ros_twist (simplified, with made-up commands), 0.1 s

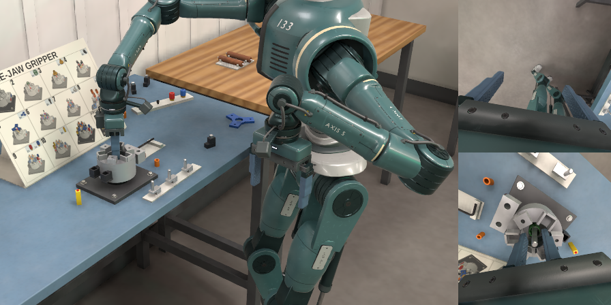R 523 -56 95, 1 0 -100, 5 100 0, 27. L 232 420 238, -1 -1 -100, 58 -82 0, 110. Base. Camera 603 1492 945, -21 -85 -48, -97 23 3

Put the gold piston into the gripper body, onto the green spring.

right_twist: {linear: {x: 0.001, y: -0.009, z: 0.202}, angular: {x: 0.00, y: 0.09, z: -0.08}}
right_gripper: {position: 0.027}
left_twist: {linear: {x: 0.000, y: 0.000, z: 0.000}, angular: {x: 0.00, y: 0.00, z: 0.00}}
left_gripper: {position: 0.110}
cmd_vel: {linear: {x: 0.000, y: 0.000}, angular: {z: 0.00}}
